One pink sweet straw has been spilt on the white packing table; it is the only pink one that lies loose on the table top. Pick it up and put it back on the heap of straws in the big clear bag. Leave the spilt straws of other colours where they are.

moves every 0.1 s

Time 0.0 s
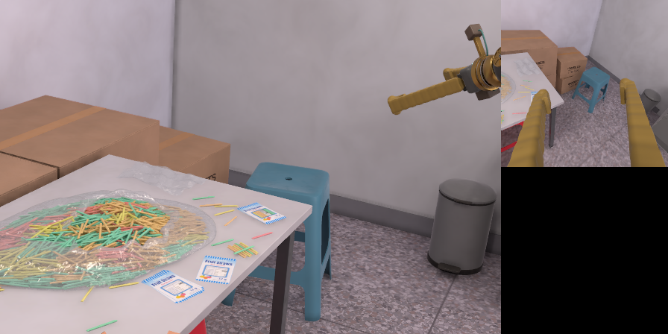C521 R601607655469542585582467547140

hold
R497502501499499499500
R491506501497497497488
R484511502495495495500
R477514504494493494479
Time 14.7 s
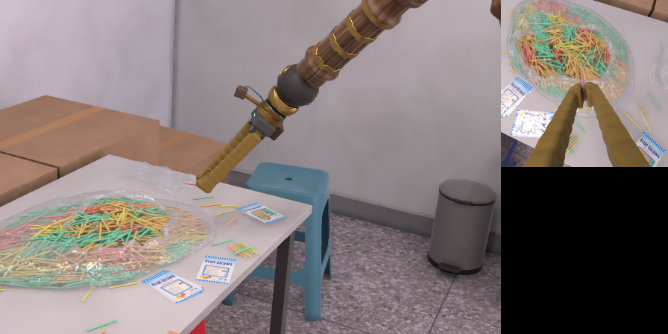C521 R480673660440580506495489599003

R452501488495505497500
R452505488496506496500
R453507488496507496500
R455511488496508497500
R460513490497508497500
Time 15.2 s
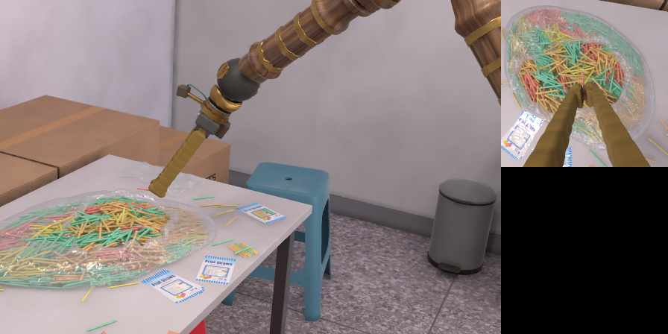C521 R453676654448585506507498600003

R467515492498507497500
R475516493499506498500
R483515495499505499500
R489513497499504499500
R495510499499503499500
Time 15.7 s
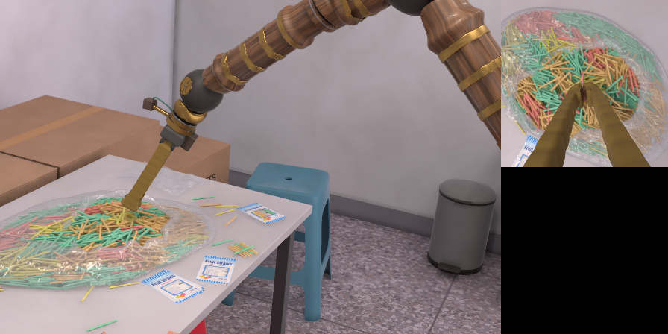C521 R441685651454588508518500598003

R498506499500502499500
R499504500
R499502500500501500500
hold
hold
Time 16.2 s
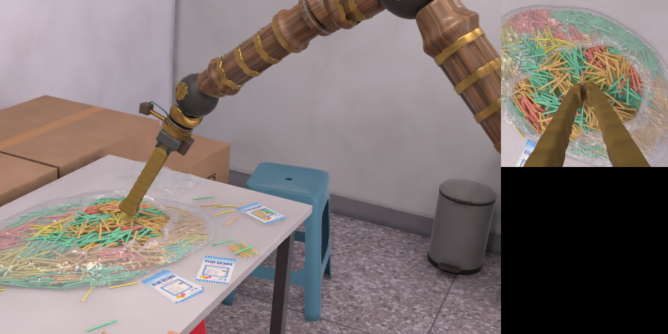C521 R440687651455589509520500598003

hold
R500499500500500500504
hold
R501496500
R503489499
R506477499500500500535
R508466498
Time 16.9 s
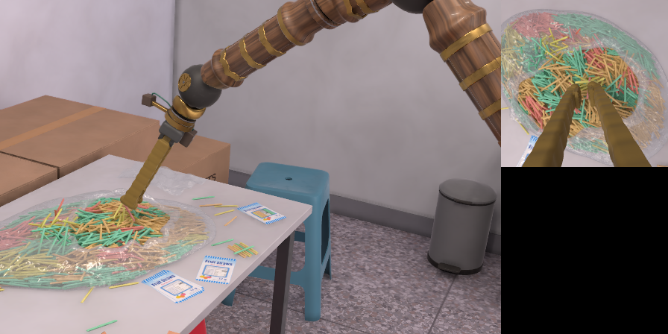C521 R442680651455589509520500598018

R510459498
R511457498
R509460499
R508468499
R506477500
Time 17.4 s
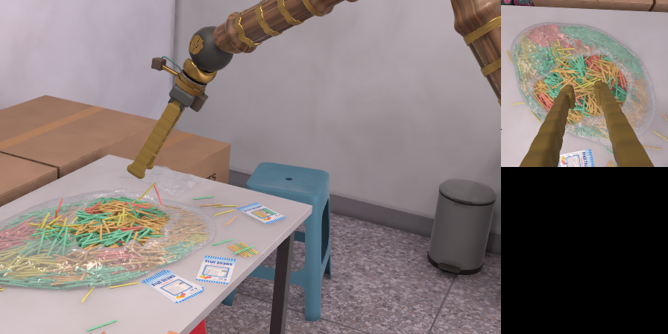C521 R447659650455589509520500598040

R503485500
R501492500
R501497499
hold
hold
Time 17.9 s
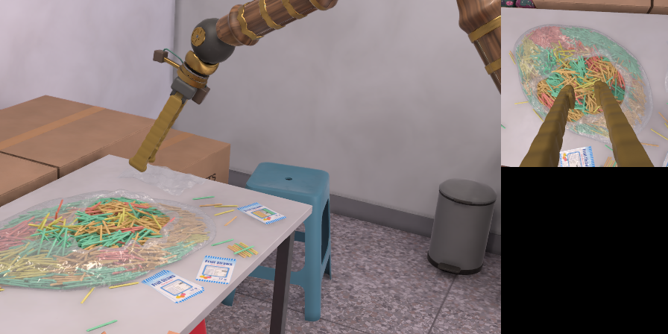C521 R447656649455589509520500598040

hold
hold
hold
hold
hold
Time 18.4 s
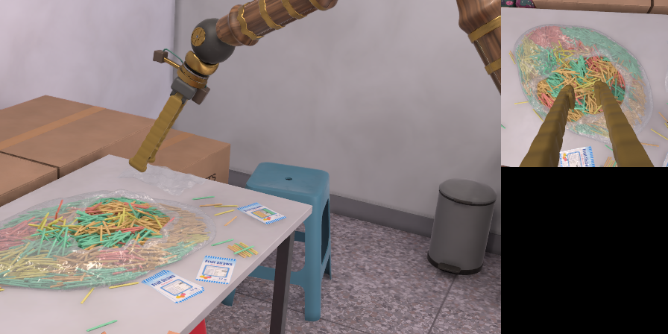C521 R447656649455589509520500598040

hold
hold
hold
hold
hold
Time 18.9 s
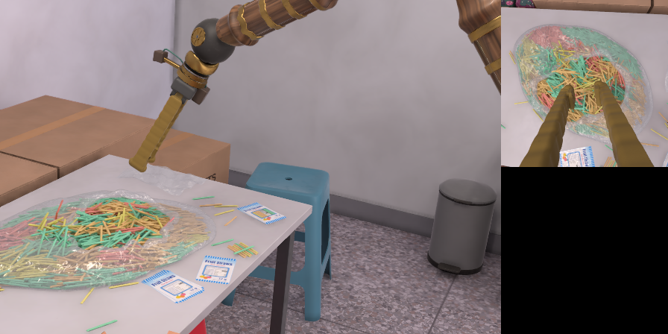C521 R447656649455589509520500598040

hold
hold
hold
hold
hold
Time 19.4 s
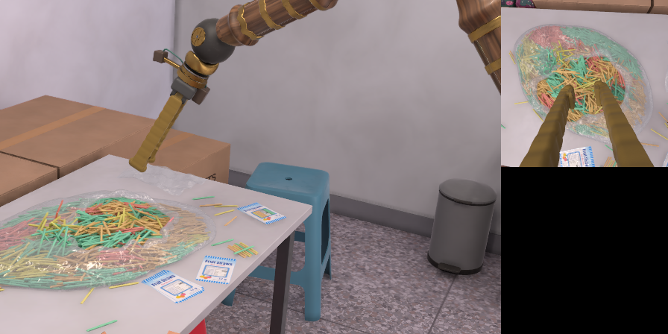C521 R447656649455589509520500598040

hold
hold
hold
hold
hold
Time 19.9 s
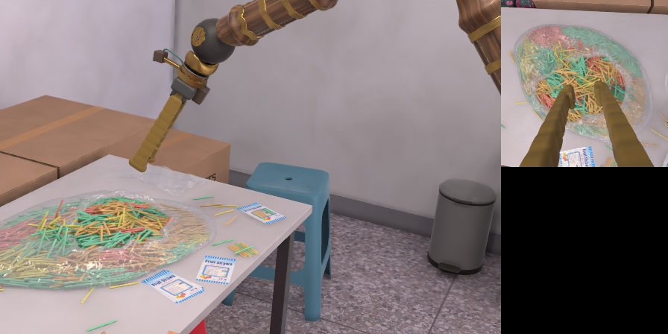C521 R447656649455589509520500598040

hold
hold
hold
hold
hold
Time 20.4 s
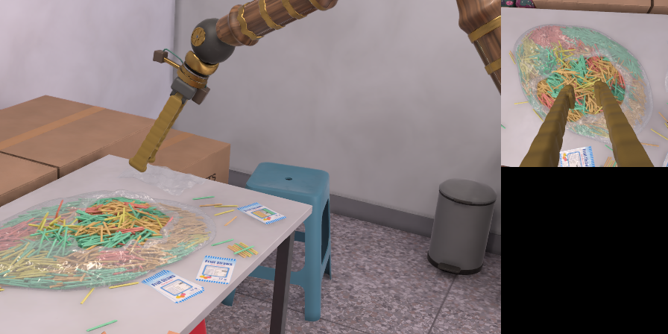C521 R447656649455589509520500598040

hold
hold
hold
hold
hold
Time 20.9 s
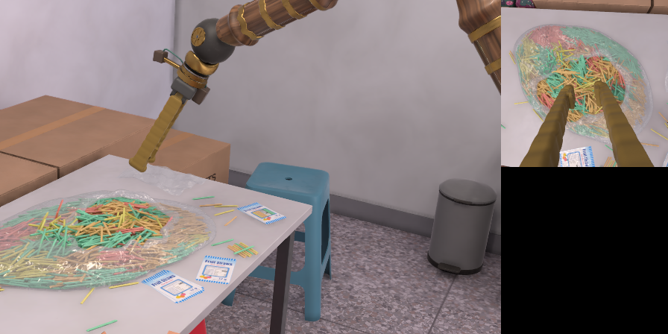C521 R447656649455589509520500598040

hold
hold
hold
hold
hold
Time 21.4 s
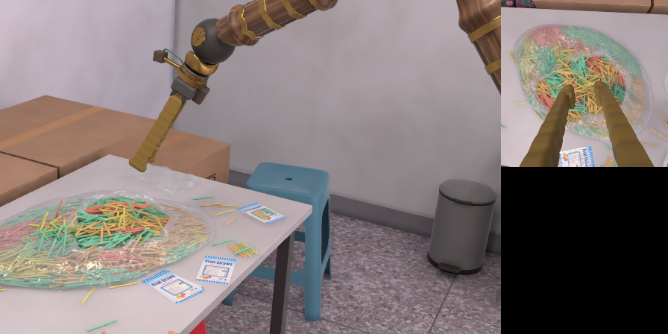C521 R447656649455589509520500598040

hold
hold
hold
hold
hold
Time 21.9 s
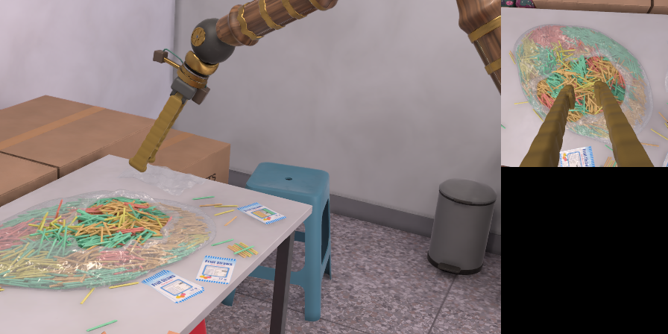C521 R447656649455589509520500598040

hold
hold
hold
hold
hold
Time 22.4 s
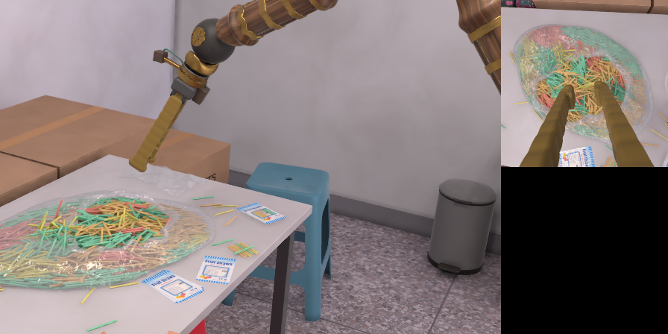C521 R447656649455589509520500598040

hold
hold
hold
hold
hold
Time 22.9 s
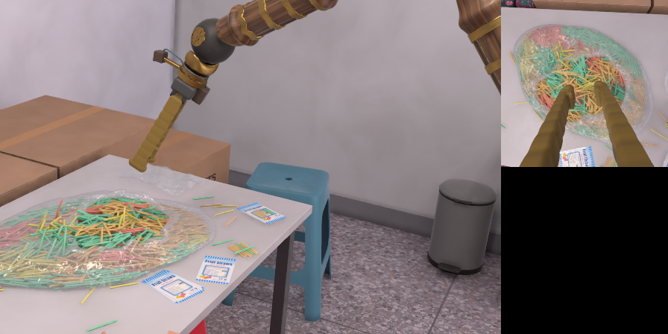C521 R447656649455589509520500598040

hold
hold
hold
hold
hold
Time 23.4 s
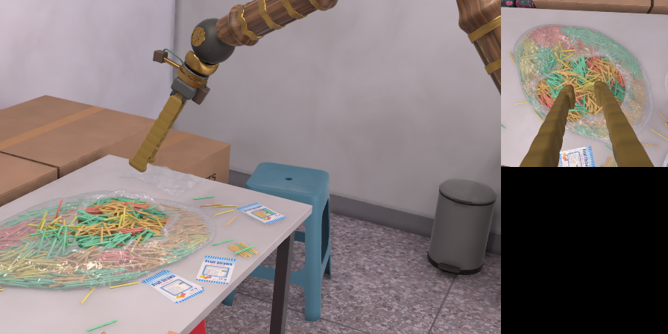C521 R447656649455589509520500598040

hold
hold
hold
hold
hold
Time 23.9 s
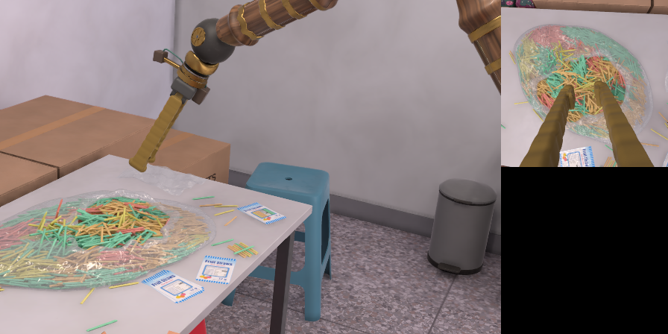C521 R447656649455589509520500598040

hold
hold
hold
hold
hold
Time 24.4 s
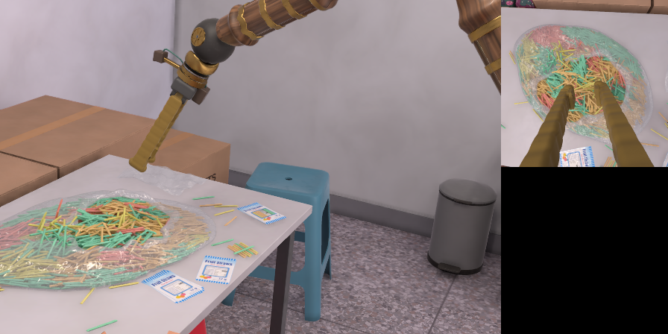C521 R447656649455589509520500598040

hold
hold
hold
hold
hold
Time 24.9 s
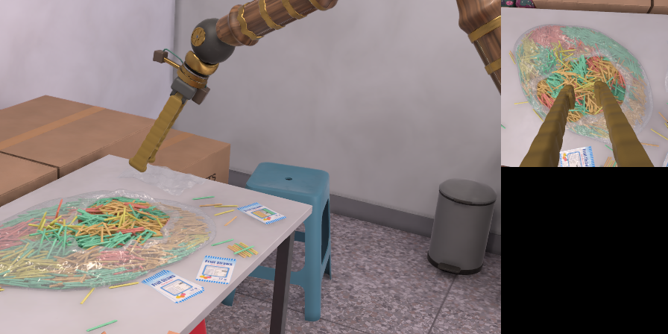C521 R447656649455589509520500598040

hold
hold
hold
hold
hold
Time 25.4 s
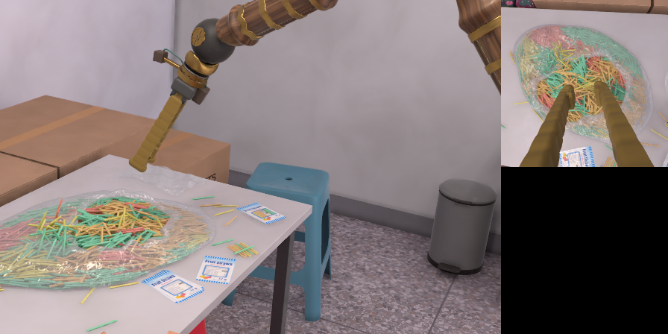C521 R447656649455589509520500598040

hold
hold
hold
hold
hold
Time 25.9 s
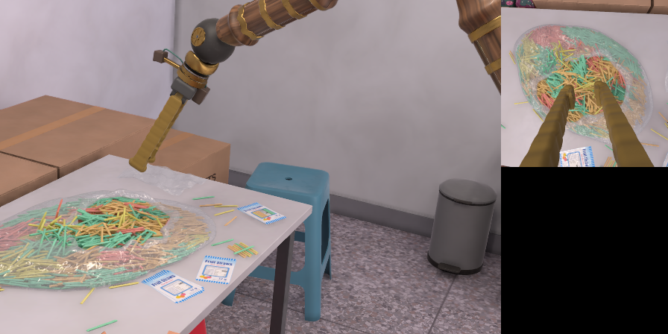C521 R447656649455589509520500598040

hold
hold
hold
hold
hold
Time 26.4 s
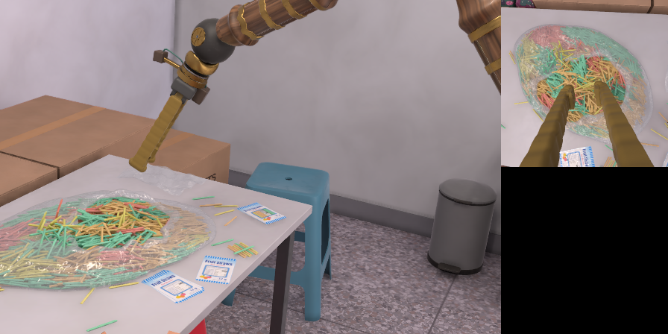C521 R447656649455589509520500598040

hold
hold
hold
hold
hold
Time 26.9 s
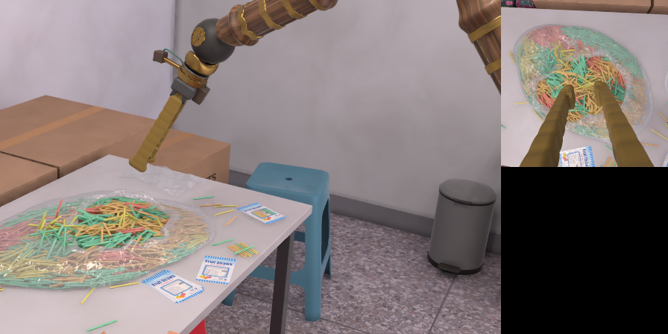C521 R447656649455589509520500598040

hold
hold
hold
hold
hold
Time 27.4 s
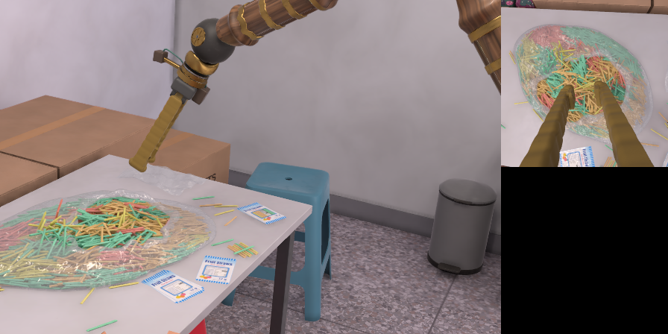C521 R447656649455589509520500598040

hold
hold
hold
hold
hold
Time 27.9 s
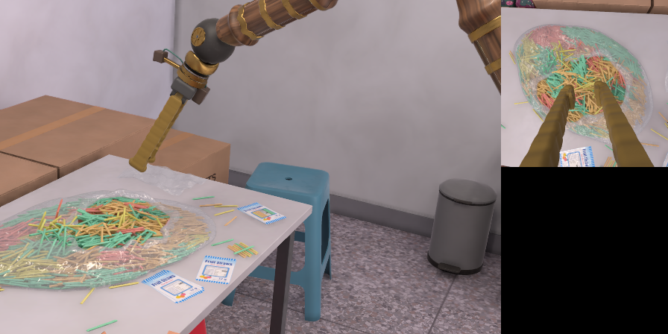C521 R447656649455589509520500598040

hold
hold
hold
hold
hold
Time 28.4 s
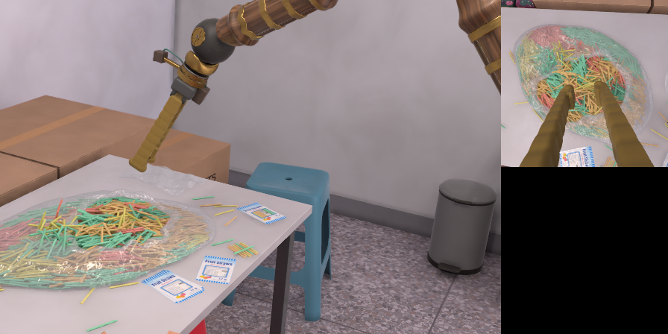C521 R447656649455589509520500598040

hold
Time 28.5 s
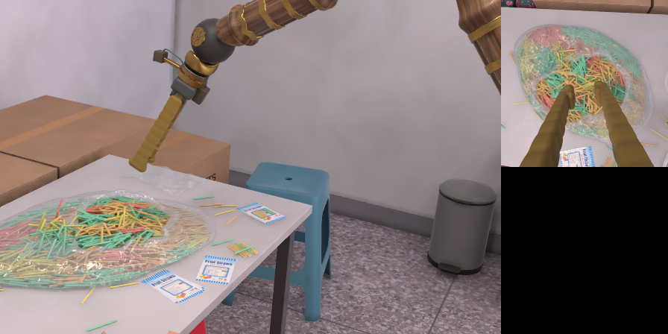C521 R447656649455589509520500598040

hold
hold
hold
hold
hold
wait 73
done
